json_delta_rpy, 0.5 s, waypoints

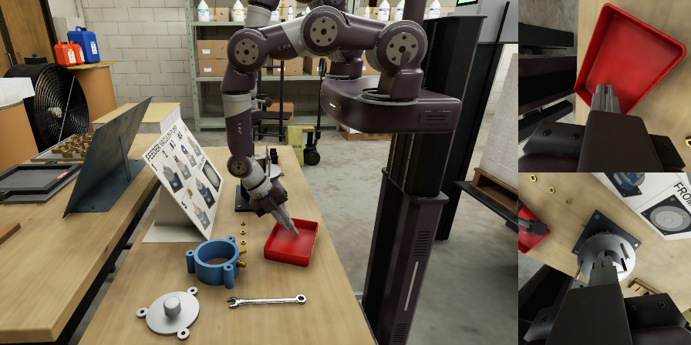R 389 -63 214, 0 0 -100, 71 -70 0, 3. L 272 159 55, -58 8 -81, 81 -3 -58, 3. Base. Camera 373 892 534, -2 -92 -40, -100 3 -1

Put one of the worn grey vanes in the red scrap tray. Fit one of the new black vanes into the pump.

{"right": {"position": {"x": -0.1, "y": -0.2, "z": -0.6}, "grip": 0.00}, "left": {"position": {"x": -0.1, "y": -0.2, "z": -0.6}, "grip": 0.15}, "base": {"forward": 0.1, "left": 0.1, "turn_left": 0.0}}
